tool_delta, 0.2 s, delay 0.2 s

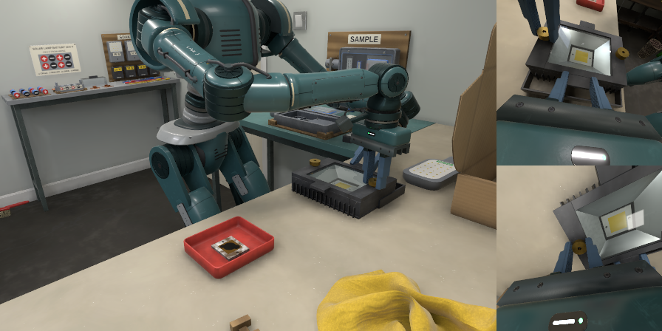R 258 312 671, 0 100 0, -49 0 87, 25. L 271 324 788, -63 56 -53, -65 0 76, 39. Base. Camera 375, -1 37 93, 100 3 0

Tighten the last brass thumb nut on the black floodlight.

R499498499501500502515 L500501501500499500517 B500500500
